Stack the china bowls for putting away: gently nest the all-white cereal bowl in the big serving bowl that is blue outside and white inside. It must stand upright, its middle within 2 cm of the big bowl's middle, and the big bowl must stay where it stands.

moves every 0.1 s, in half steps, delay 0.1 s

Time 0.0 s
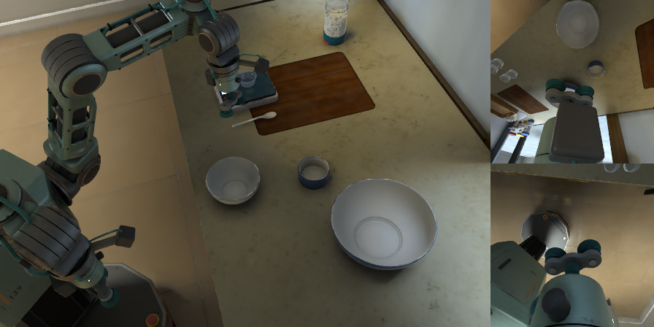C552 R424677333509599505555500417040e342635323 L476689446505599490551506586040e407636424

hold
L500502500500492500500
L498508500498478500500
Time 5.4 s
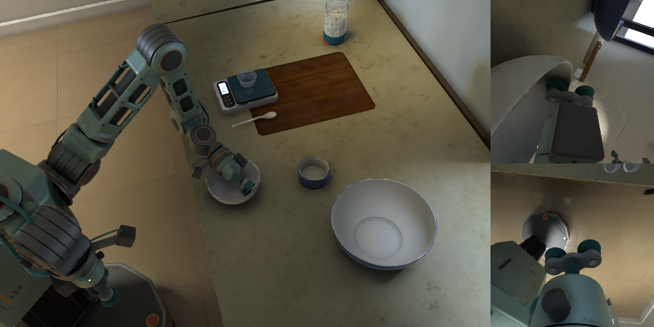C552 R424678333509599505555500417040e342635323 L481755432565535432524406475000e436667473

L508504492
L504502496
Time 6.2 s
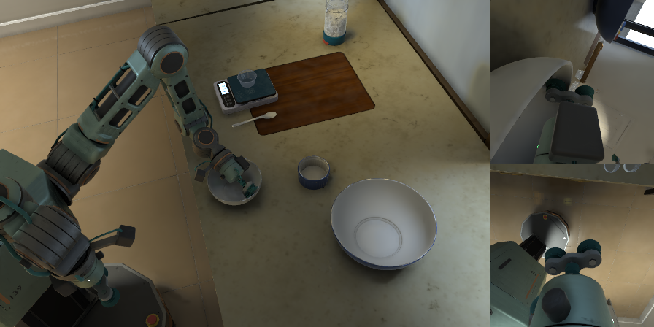C552 R424678333509599505555500417040e342635323 L482756431565536433525407474000e437667471

L508464496
L516450491
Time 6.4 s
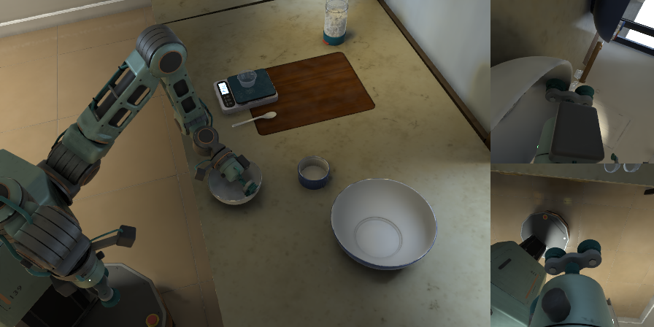C552 R424678333509599505555500417040e342635323 L483754430565536433525407474000e436666470

L522440487
L524440485496500496500
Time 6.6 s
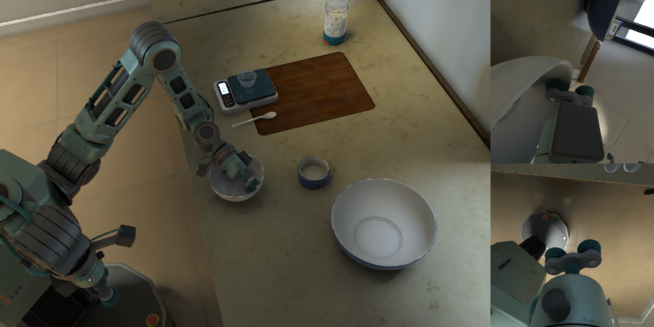C552 R424677333509599505555500417040e342635323 L485748429565536433525407474000e434661467

L522452489496500494500
L516464491
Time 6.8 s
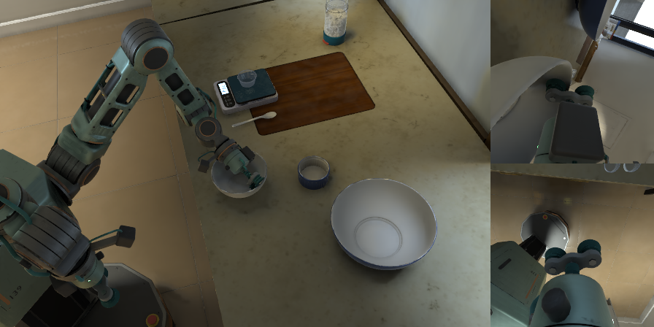C552 R424678333509599505555500417040e342635323 L487742428565536433525407474000e431656463

L508478496
hold
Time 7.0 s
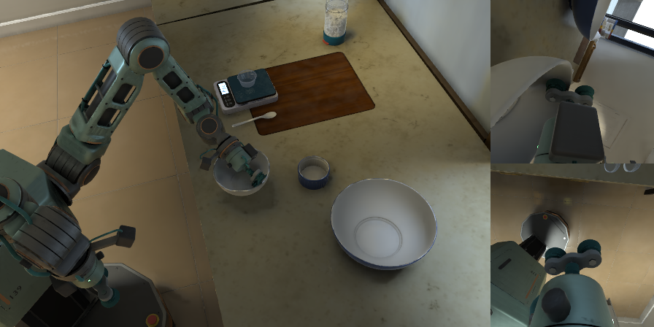C552 R424678333509599505555500417040e342635323 L489739427565535433524406475000e430654461

L500496500496500496500
L500498500
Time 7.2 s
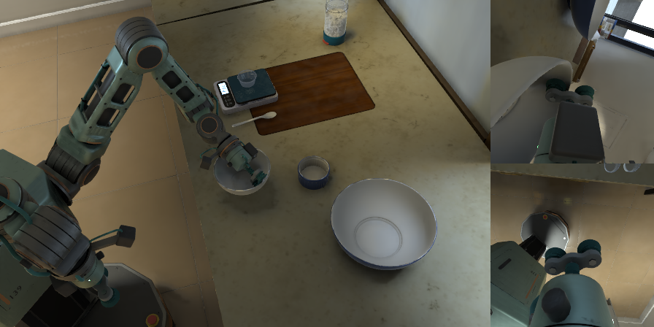C552 R424678333509599505555500417040e342635323 L489739427565535433524406475000e429653461

hold
L508494496496498496500
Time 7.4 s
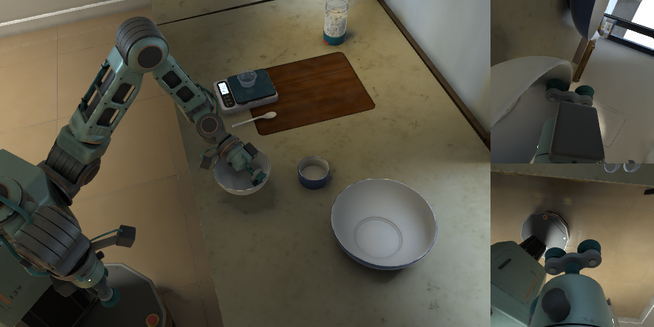C552 R424678333509599505555500417040e342635323 L489739427565535432524406475000e429654461

L520488491496496498500
L540480487498492498500
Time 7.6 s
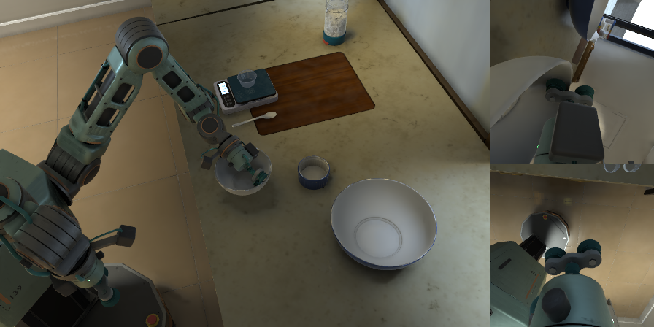C552 R424678333509599505555500417040e342635323 L490738427566534433524406476000e429654461

L557470480500488498500e504482444
L571464474500486500500e504480428
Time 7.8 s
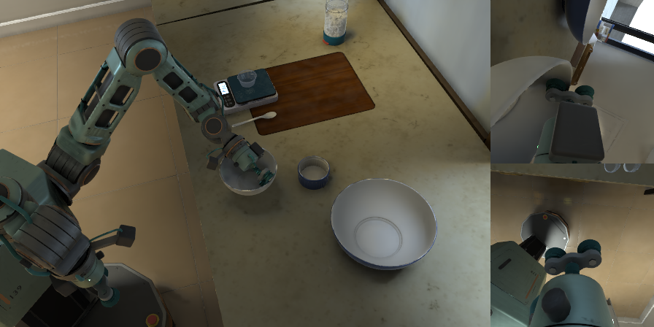C552 R424677333509599505555499417040e342635323 L495736425568535435525406476000e429652458

L579460469498484500500e500482432
L583462469498482498500e500488438
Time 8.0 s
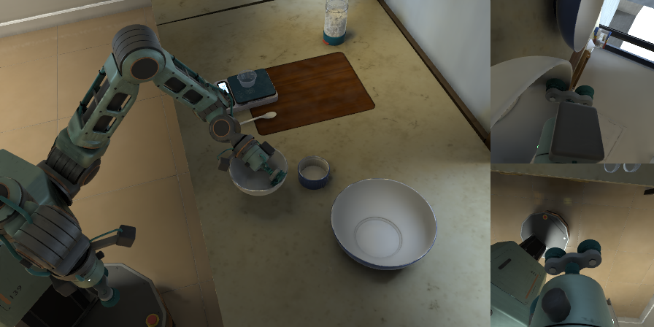C552 R424678333509599505555500417040e342635324 L503732422570537439528407476000e430650449

L587466471498480498500e504496440
L591474471498480498500e510504440
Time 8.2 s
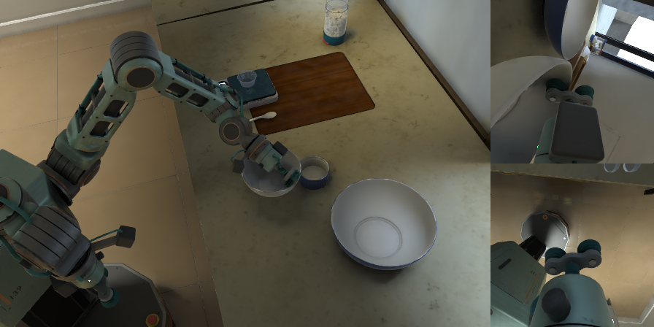C552 R424678333509599505555499417040e342635324 L512728419574537443530407478000e430649442

L593480467500480498500e516512441
L595488467500480498500e522520445
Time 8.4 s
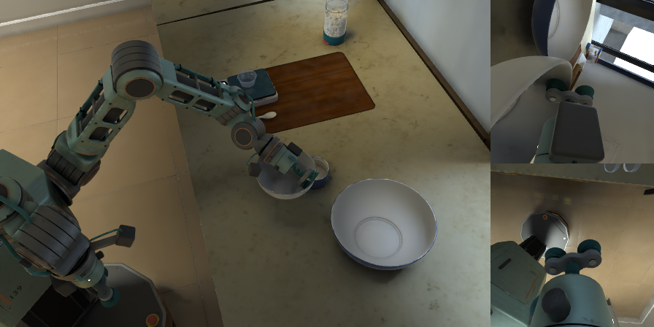C552 R424678333509599505555499417040e342635324 L522726416577538449532408480000e431650436

L597492467498478498500e528528449
L599496467498478496500e533536453
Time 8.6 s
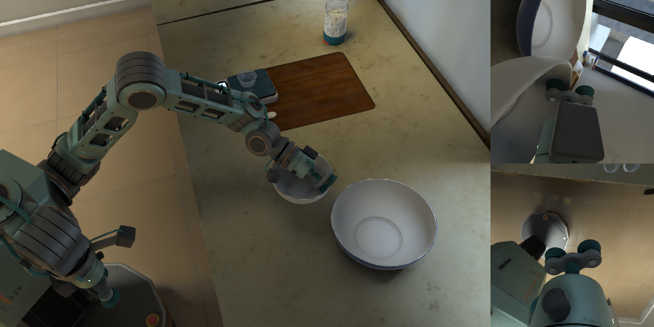C552 R424678333509599505555499417040e342635324 L532725413580539454535408481000e433652430

L599498465498478496500
L599498467498480496500
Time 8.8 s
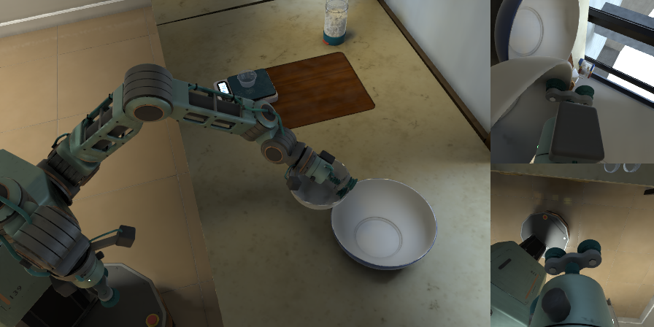C552 R424678333509599505555499417040e342635323 L543725409583539460536408484000e437656425

L599498467498480494500
L597502469498478494500
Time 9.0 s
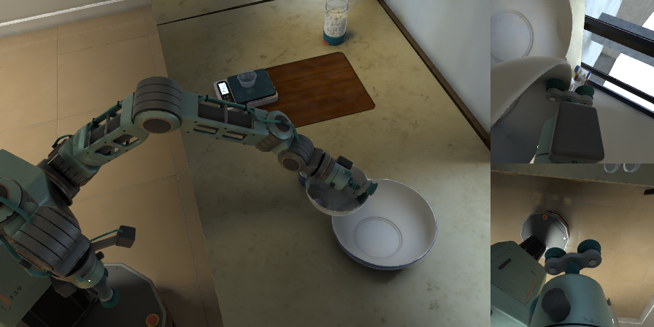C552 R424678333509599505555500417040e342635323 L554725405585540466537408486000e441661421

L593508469498478492500
L581520473498480492500
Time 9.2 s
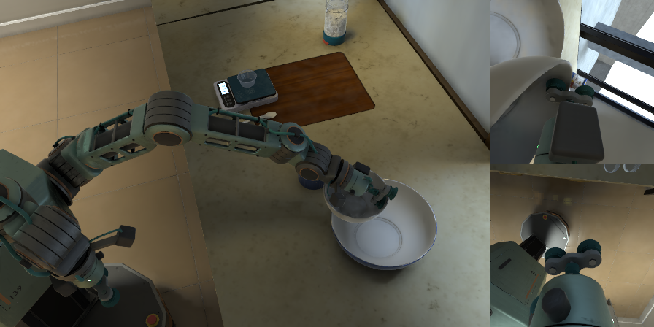C552 R424678333509599505555499417040e342635323 L564725402588539472538408490000e446668418

L567536480498484492500
L550540486498488494500
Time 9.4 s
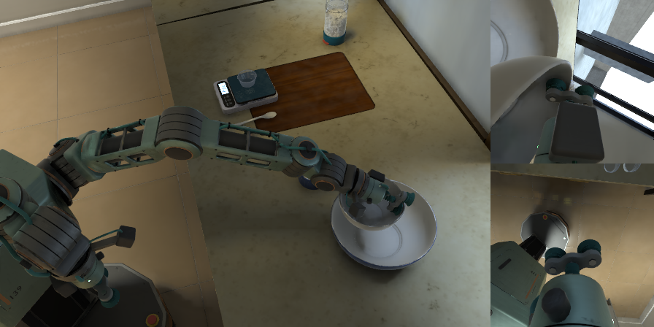C552 R424678333509599505555500417040e342635323 L572728399590538478538408492000e450677415

L530534493498490494500
L514520498
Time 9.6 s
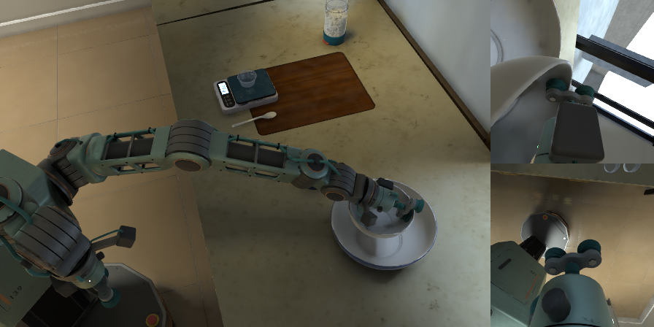C552 R425678333509599505555500417040e342635323 L577733398590538481538408494000e454685414

hold
L500498502
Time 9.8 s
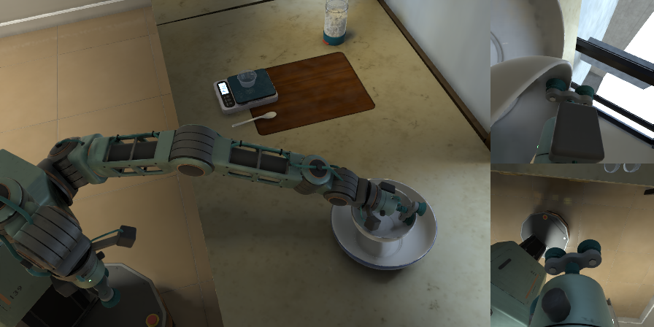C552 R424678333509599505555500417040e342635323 L578735397591538482537407495000e455689413

hold
L500498502502500496500
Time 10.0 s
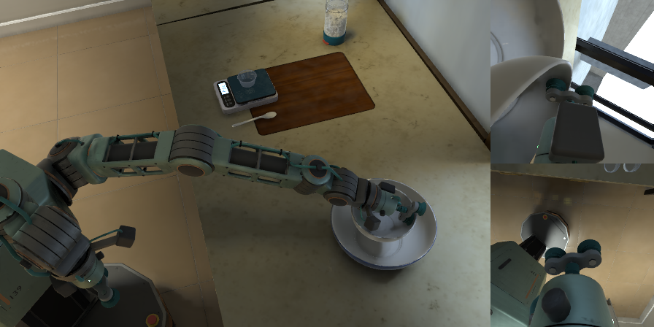C552 R424678333509599505555500417040e342635323 L578735397591538483537407495000e456689413

hold
L500500500
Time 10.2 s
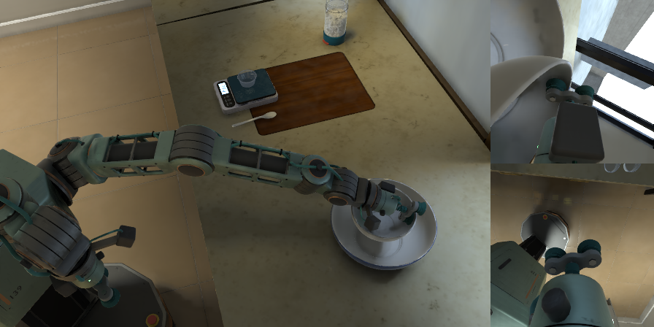C552 R424678333509599505555500417040e342635323 L578735398591538483537407494000e455689413

L502514502500500494500
L504530504
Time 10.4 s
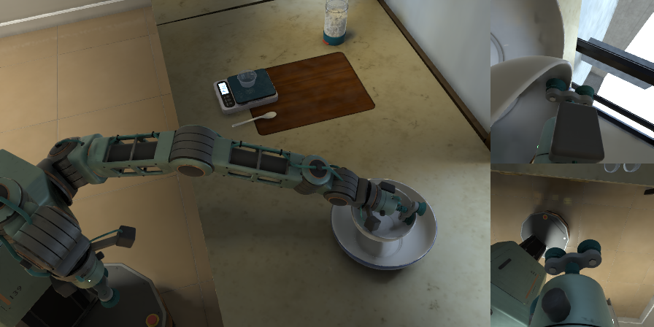C552 R424678333509599505555500417040e342635323 L578735398591538483537407493000e456689413

L506548508
L506558508e512542496
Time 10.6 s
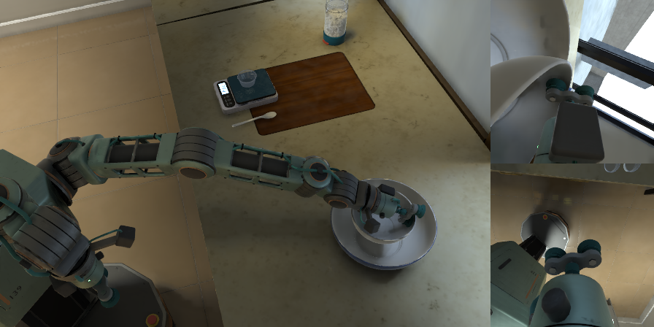C552 R424678333509599505555500417040e342635323 L578739398591538483537407493000e456691414

L502558506e510540494
L500548502e508534496
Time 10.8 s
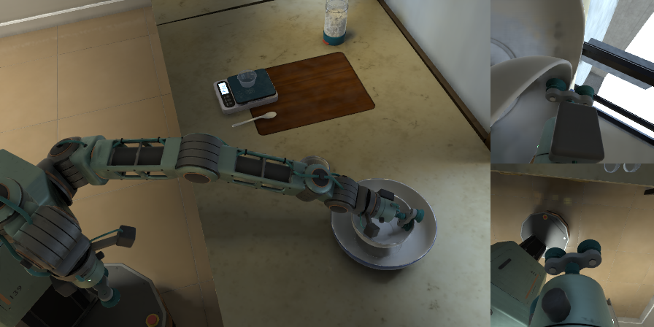C552 R424678333509599505555500417040e342635323 L579746399591538483537407493000e458696413

L500534500
L500522500
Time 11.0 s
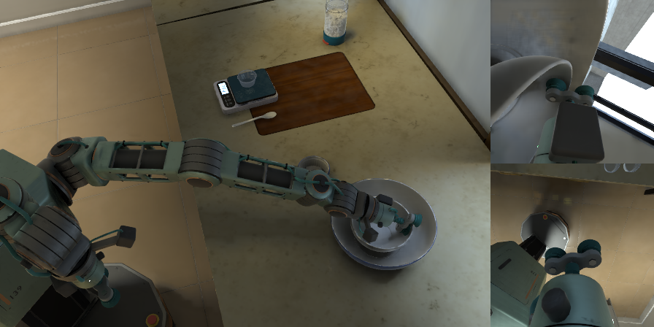C552 R424678333509599505555500417040e342635323 L579751399591538483537407493000e458699413

L500514500
L500512500
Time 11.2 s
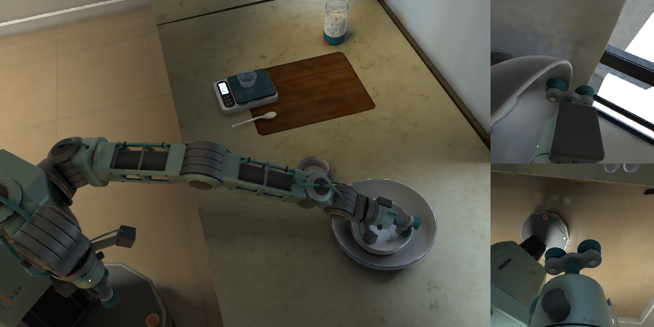C552 R424678333509599505555500417040e342635323 L579753399591537483537407493000e459701413

L498510500
hold
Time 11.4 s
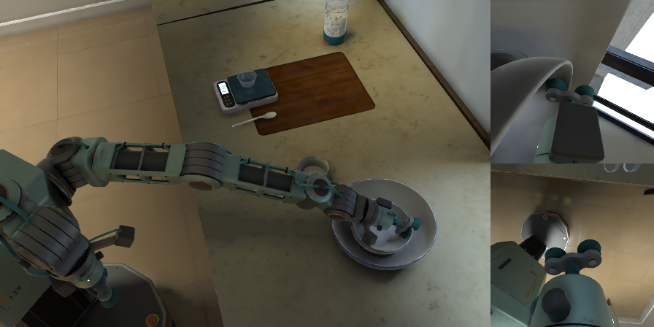C552 R424677333509599505555499417040e342635323 L579754399591537483537407493000e459702413

hold
L500506502500500500530
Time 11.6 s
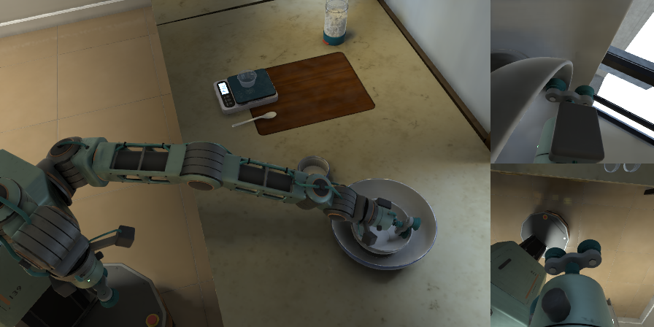C552 R424678333509599505555500417040e342635323 L579754399591537483537407493000e459702413

hold
hold
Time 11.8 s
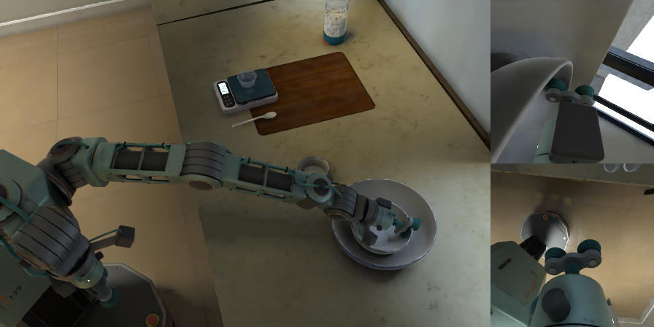C552 R424678333509599505555500417040e342635323 L579754399590539483539408493000e459702413

L502504500
hold
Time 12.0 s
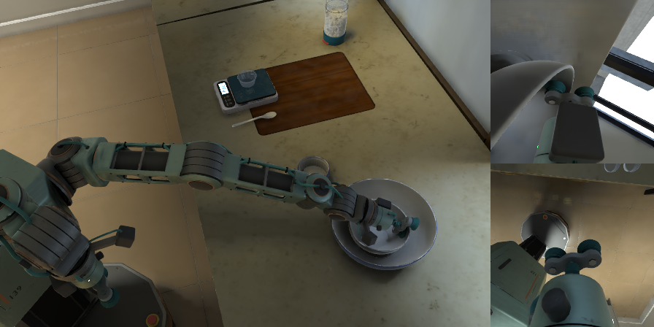C552 R424678333509599505555500417040e342635323 L579754399591538483538408493040e459702413

hold
hold
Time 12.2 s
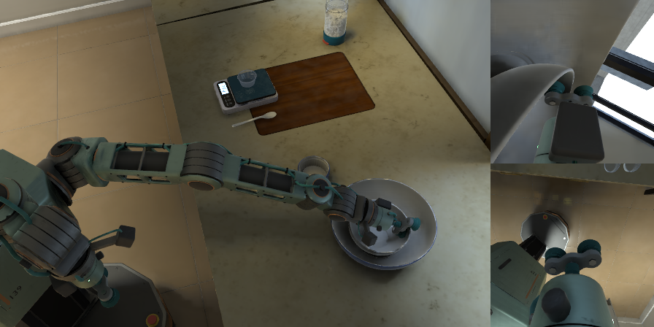C552 R424678333509599505555500417040e342635323 L579754399591538483537407493040e459702413

hold
L498500500
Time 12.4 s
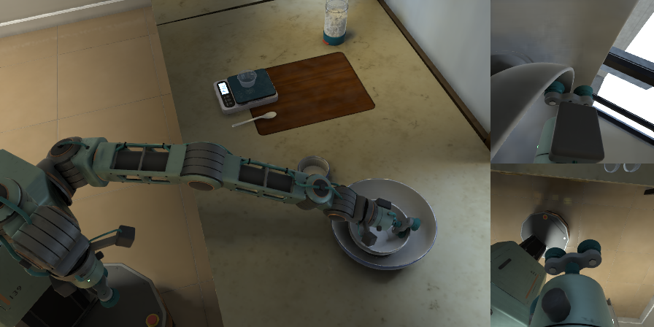C552 R424677333509599505555500417040e342635324 L579754399591538483537407493040e459702413

L490496502
L480488505
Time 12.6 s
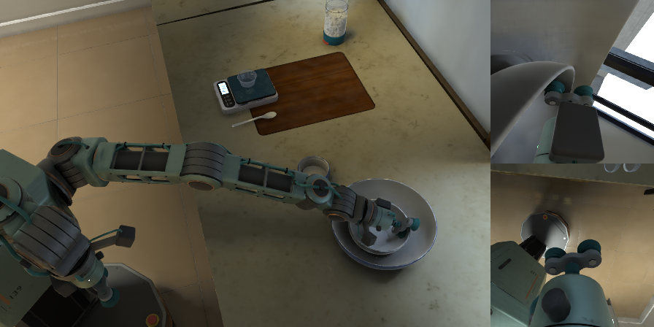C552 R424678333509599505555500417040e342635324 L578754399591538483537407493040e459702413

L464474507500500502500
L450458508502500508500
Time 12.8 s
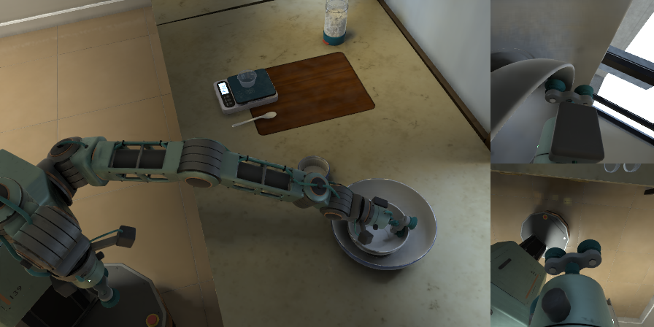C552 R424678333509599505555500417040e342635324 L576753400591538483537407493040e458699413

L442440508505500520500
L438426512505500530500e456400499
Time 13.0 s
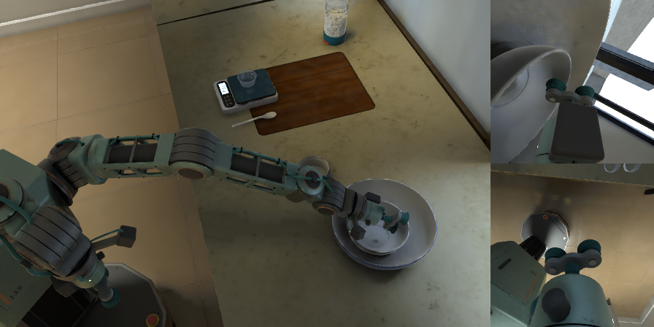C552 R424678333509599505555500417040e342635324 L570748401590541483540409492040e455690412

L438420512507500536500
L440420512507500540500
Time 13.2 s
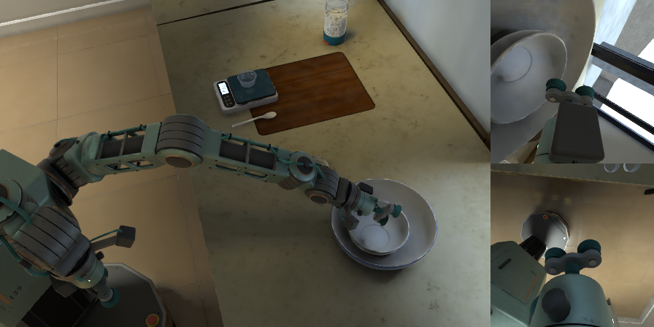C552 R424678333509599505555500417040e342635324 L564740402584551484550414491040e451679412

L440420512507500542500
L440420512507500540500
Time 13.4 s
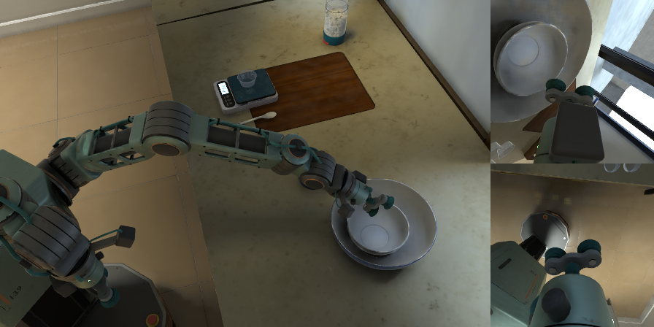C552 R424678333509599505555500417040e342635324 L558732403576563485562422489040e446670413

L444424510509500538500
L452432510507500534500
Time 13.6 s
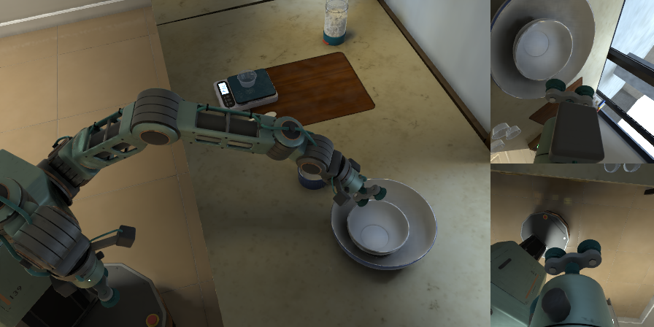C552 R424678333509599505555500417040e342635324 L551724404567573487572432487040e441663415

L464452507505500526500
L478468505503500518500
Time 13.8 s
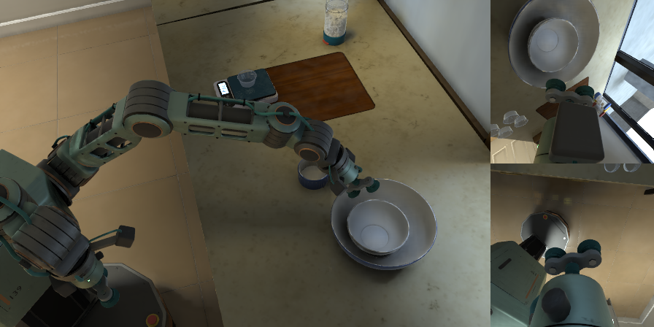C552 R424677333509599505555500417040e342635324 L547717405559580489579440486040e438659417

L490484502
hold
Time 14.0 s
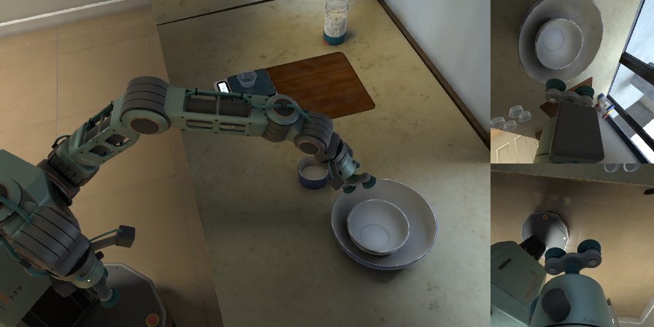C552 R424678333509599505555500417040e342635324 L545715406555583489582444485040e437658418

hold
hold
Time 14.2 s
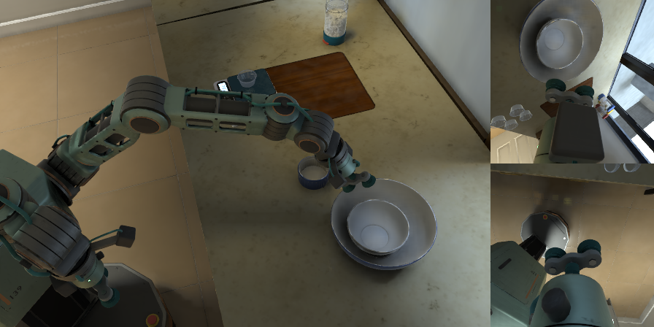C552 R424678333509599505555500417040e342635324 L545714406554583490582445485040e437658418

hold
hold
